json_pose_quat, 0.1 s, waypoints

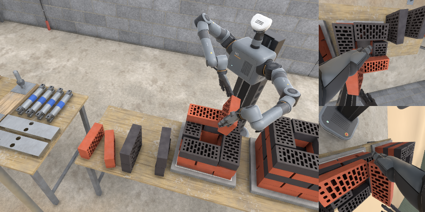R 446 97 441, 66 24 -71, -71 50 -50, 28, tips 58 103 74, 33 143 96, 6 152 102, -22 145 96. L 603 270 519, -17 -96 -21, -8 -20 98, 28, tips 58 -103 74, 33 -143 96, 6 -153 102, -23 -152 86. Base. Camera 1433 776 1455, -41 -56 -72, -83 55 5
{"right": {"position": [0.446, 0.097, 0.441], "rotation": [0.372, -0.492, 0.783, -0.083], "gripper": 0.028, "thumb": [0.058, 0.103, 0.074], "index": [0.033, 0.143, 0.096], "middle": [0.006, 0.152, 0.102], "ring": [-0.022, 0.145, 0.096]}, "left": {"position": [0.603, 0.270, 0.519], "rotation": [0.627, 0.774, -0.085, -0.041], "gripper": 0.028, "thumb": [0.058, -0.103, 0.074], "index": [0.033, -0.143, 0.096], "middle": [0.006, -0.153, 0.102], "ring": [-0.023, -0.152, 0.086]}, "base": [0.000, 0.000, 0.000]}

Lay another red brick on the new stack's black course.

{"right": {"position": [0.458, 0.098, 0.450], "rotation": [0.382, -0.436, 0.811, -0.084], "ring": [-0.020, 0.123, 0.115]}, "left": {"position": [0.596, 0.255, 0.526], "rotation": [0.645, 0.761, -0.037, -0.061], "index": [0.033, -0.142, 0.097], "middle": [0.006, -0.152, 0.102], "ring": [-0.020, -0.120, 0.116]}, "base": [0.001, 0.000, 0.048]}
